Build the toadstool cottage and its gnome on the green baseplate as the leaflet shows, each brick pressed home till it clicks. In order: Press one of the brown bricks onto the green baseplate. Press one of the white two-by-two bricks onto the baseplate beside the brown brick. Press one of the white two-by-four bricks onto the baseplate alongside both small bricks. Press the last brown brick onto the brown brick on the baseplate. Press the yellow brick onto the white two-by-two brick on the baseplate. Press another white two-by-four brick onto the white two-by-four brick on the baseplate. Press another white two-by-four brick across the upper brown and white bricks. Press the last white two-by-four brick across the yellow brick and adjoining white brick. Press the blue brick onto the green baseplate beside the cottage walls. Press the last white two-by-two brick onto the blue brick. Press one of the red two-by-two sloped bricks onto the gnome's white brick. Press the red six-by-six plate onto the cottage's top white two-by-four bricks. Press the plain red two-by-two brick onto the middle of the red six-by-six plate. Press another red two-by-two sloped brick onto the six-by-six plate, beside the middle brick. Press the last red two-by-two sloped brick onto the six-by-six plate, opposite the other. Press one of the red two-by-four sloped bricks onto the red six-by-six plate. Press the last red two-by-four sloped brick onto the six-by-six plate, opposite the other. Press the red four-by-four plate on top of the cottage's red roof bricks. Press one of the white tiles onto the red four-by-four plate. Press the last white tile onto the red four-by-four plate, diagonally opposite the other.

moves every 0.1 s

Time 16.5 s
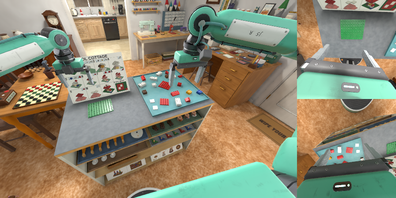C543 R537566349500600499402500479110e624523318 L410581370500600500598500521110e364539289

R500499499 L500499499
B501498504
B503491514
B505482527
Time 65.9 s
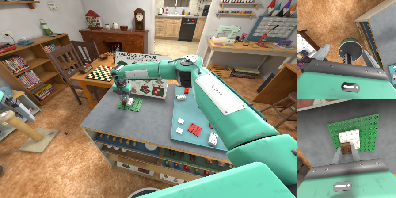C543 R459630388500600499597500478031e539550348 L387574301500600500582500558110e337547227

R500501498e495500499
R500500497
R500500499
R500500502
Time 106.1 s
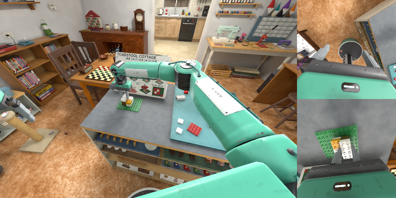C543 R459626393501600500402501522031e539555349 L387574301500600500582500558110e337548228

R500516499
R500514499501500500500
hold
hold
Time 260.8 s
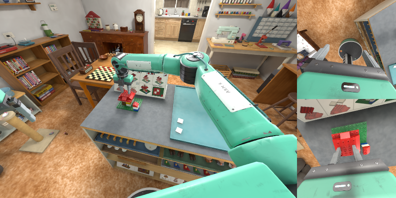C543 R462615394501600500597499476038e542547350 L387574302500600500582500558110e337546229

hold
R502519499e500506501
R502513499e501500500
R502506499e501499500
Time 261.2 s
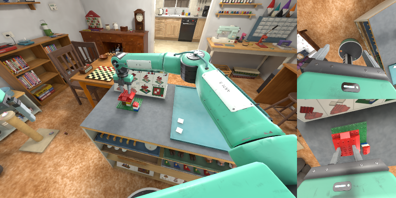C543 R463614393501600500597499476038e543545349 L387574302500600500582500558110e337546228

R502499499
R502493499
R504487498
R511483493
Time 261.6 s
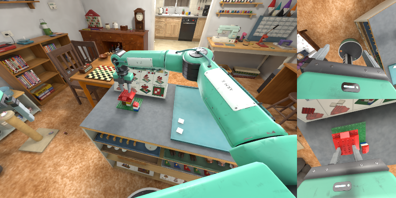C543 R464611391501600500597499476038e545543348 L387574301500600500582500558110e338546226

R521484489500501500500
R535491483500502500500
R546498479500502500500
R553504476500503500500
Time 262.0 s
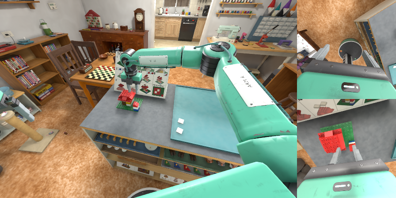C543 R479608384501600501596499473038e561538348 L387574301500600500582500558110e338546227

R554508475499503500508
R555511474499503500500
R554513474499503500500
R555514474499503500500
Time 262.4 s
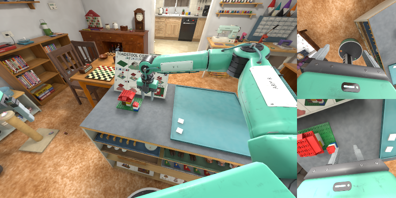C543 R502613373500600500595500469046e585538345 L387574301500600500582500558110e337546226

R555514474499503500500
R555514474499504500500e550503480
R556514474499504499500
R554512475500503499500
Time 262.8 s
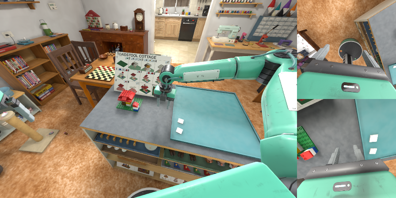C543 R525619362501600500593499464046e607540336 L387574301500600500582500558110e337546226

R552512476500503500500
R547512478499503500500
R540511481499503500500
R532508484499503499500
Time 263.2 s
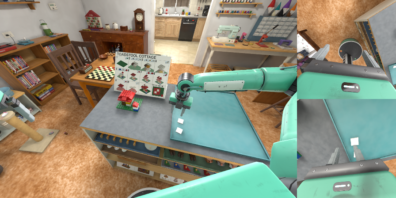C543 R541624354500600499592500460046e626545323 L387574301500600500582500558110e337546227

R525506487500502499500
R517503491500502500500
R511502495
hold
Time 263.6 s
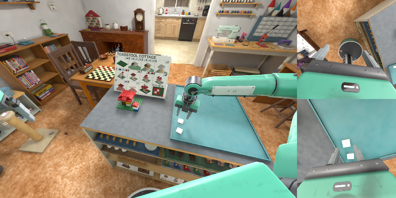C543 R550626350500600499590500457046e633547317 L387574301500600500582500558110e337546227

hold
R500499499
Re497496502
hold
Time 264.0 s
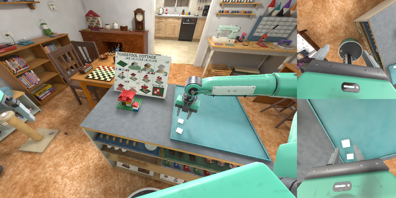C543 R550626350500600499591499458046e633546316 L387574301500600500582500558110e337546227

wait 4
R500500500
hold
hold
hold
R499506499
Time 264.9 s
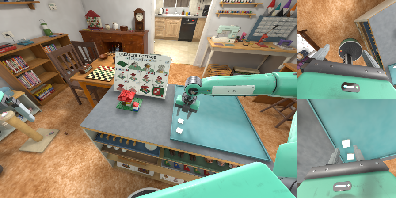C543 R549626350500600499591499457046e632546317 L387574301500600500582500558110e337546227

R498513500
R498520500
R499523500500501500500
R500519499
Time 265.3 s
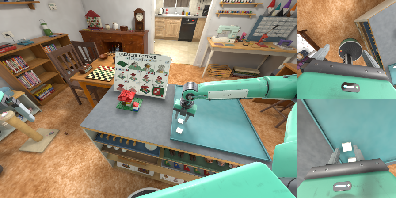C543 R549635350501600499590499457046e631549319 L387574301500600500582500558110e337546227

R501512499500500500500
R501505499
hold
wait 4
R501499499500500500460
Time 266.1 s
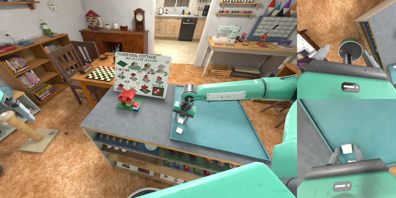C543 R549637350501600499590499457046e630550320 L387574301500600500582500558110e337546227

R500499499500500500460
R500499499500500500460
R500500499500500500469
R501500499
hold
R501495499
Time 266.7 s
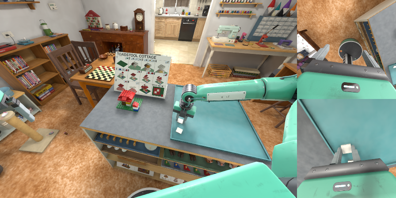C543 R549637350501600499590499457031e630550320 L387574301500600500582500558110e337546227

R500488499
R500476499
R499462500e502484496
R494455502e497480500
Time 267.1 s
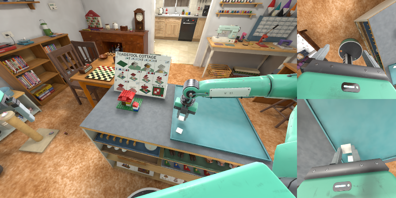C543 R549627350500600499590499457031e631547318 L387574301500600500582500558110e337546227

R486454504
R477460508500499500500
R469466513500498500500
R460474516500497500500
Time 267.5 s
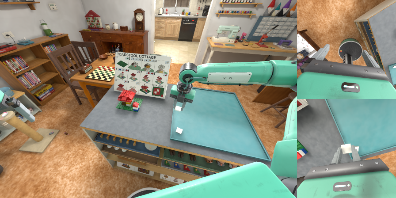C543 R539610355501600499591499458031e625539323 L387574301500600500582500558110e337546227

R451481519501497500500e455484531
R444488522501497500500e446486533
R442494523500497500500e443492531
R441497523500496501500
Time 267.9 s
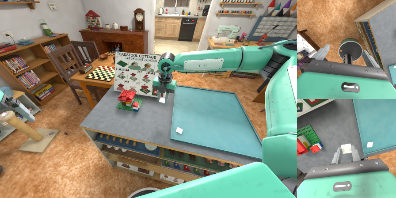C543 R517604364501600498593498462031e603533336 L387574301500600500582500558110e337546227

R441499524501496501500
R442500524501497501500
R441500524501497500500
R442501524501497500500
